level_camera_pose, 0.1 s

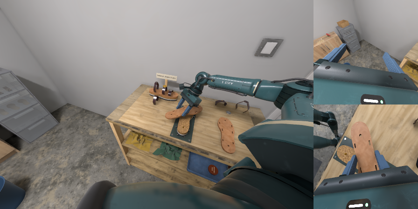R 143 420 446, -42 90 -14, -36 -2 93, 53. L -536 90 69, -51 29 81, 84 39 39, 110. Base. Head -26 40. Camera 1324, 0 64 77, 100 0 0
R536605361458590486464498593053 L366522267449529581584539539110 B500500500 E500500

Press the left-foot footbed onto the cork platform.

R537605360461590479449498586044
